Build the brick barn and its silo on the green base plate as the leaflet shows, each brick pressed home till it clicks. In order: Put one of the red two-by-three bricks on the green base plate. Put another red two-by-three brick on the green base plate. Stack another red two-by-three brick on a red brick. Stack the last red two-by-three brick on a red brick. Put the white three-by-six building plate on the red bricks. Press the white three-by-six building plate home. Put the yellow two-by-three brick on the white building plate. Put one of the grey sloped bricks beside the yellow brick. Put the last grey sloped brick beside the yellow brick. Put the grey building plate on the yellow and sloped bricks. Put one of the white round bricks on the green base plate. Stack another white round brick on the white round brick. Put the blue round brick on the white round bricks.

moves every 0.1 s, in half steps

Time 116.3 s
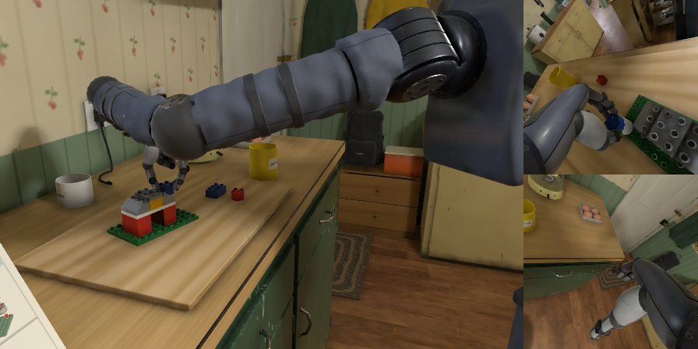C518 R598534544500600500451500587096t515488623i521606624m504606625r487607622l472604602e683518535 L449577470500600498409499459023t515475624i523436625m506436624r490457556l478459551e472532403

L497502501
L499500502
hold
hold
hold
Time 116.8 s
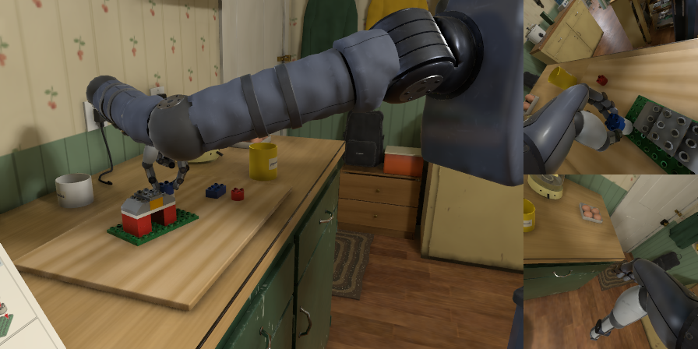C518 R597534545500600500451500587096t515488623i521606624m504606625r487607622l472604602e682518535 L449577470500600498409499459023t515475624i523436625m506436625r490457556l478459551e471532403

Lt502478494i499510497m500509496
L500500500t501493499i500503499m500503499
Lt500501500i500499500m500499500
L498498499t500502500i500498500m500498500
L498482499t500503500i499497500m500497500
L503462499t500504500i499496500m500496500
L515440491t500510500i500488500m500488500r500502504l500500503
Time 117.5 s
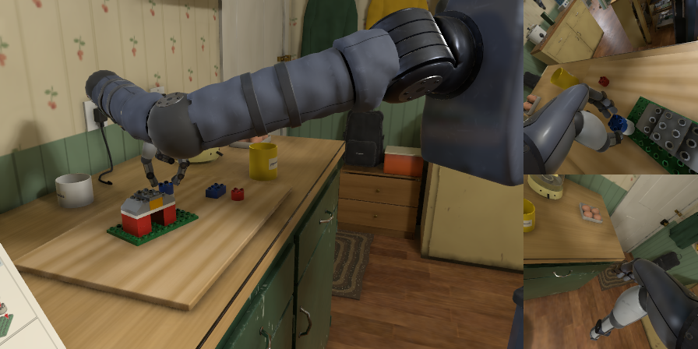C518 R597534545500600500451500587096t515488623i521606624m504606625r487607622l472604602e682518535 L449573470500600498409499459031t515479625i523432625m506432625r490457556l478459551e471531402

L529426482502500501500t500516500i500481500m500481500r500501504l500501503
L545414471t500522500i501475500m500476500r500502507l501502506
L554412464t500518500i500480500m501480500l500501503
L554422464501500498500r500500504l500500503e501456442
L547434470503500499500r500500502l500500502e502464453
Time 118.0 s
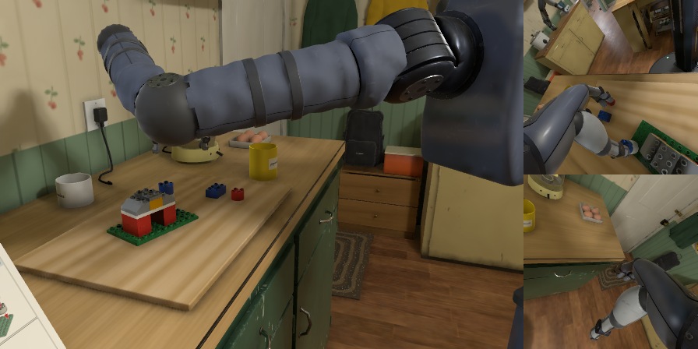C518 R597534545500600500451500587096t515488623i521606624m504606625r487607622l472604602e682518535 L460552463499600499409499459084t515503625i524404626m506404625r490460563l478460557e471522389

L535452478r500500502e503474467
L523470486r500500502
L512486492r500500502l501500501
hold
hold
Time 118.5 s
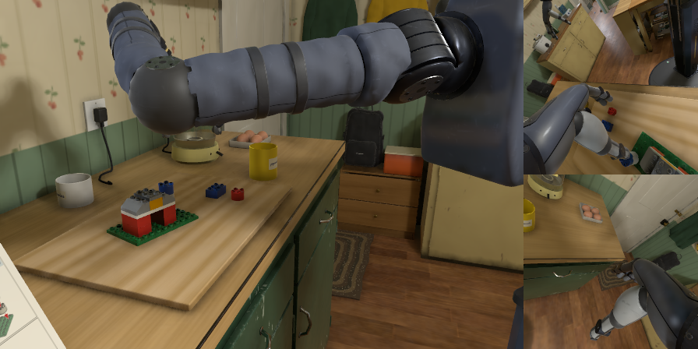C518 R597534545500600500451500587096t515488623i521606624m504606625r487607622l472604602e682518535 L466544459499600500409499459086t515504625i523403626m507403625r490459566l479460559e471518384

Ll500501501
hold
hold
hold
hold
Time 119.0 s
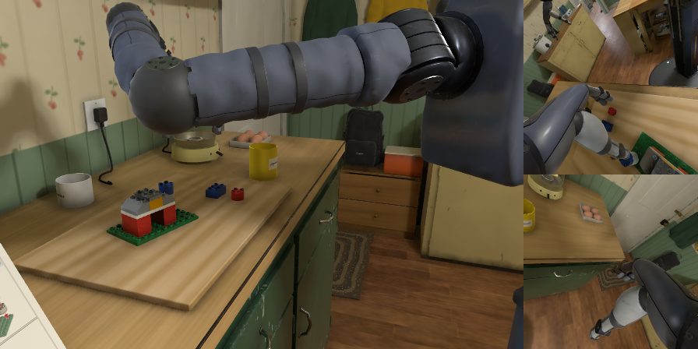C518 R597534545500600500451500587096t515488623i521606624m504606625r487607622l472604602e682518535 L466544459499600500409499459086t515504625i523403626m507403625r490460566l478461560e471518384

hold
hold
hold
hold
hold
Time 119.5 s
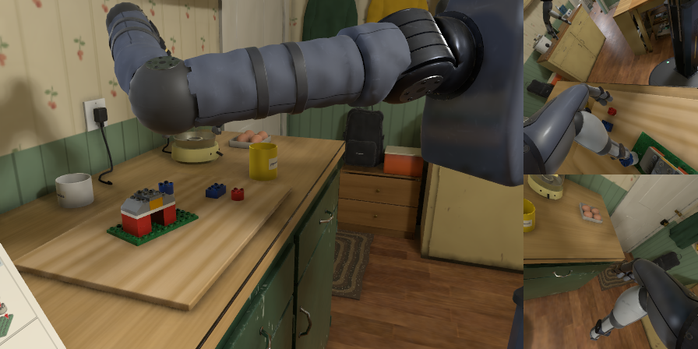C518 R597534545500600500451500587096t515488623i521606624m504606625r487607622l472604602e682518535 L466544459499600500409499459086t515504625i523403626m507403625r490460566l478461560e471518384

done
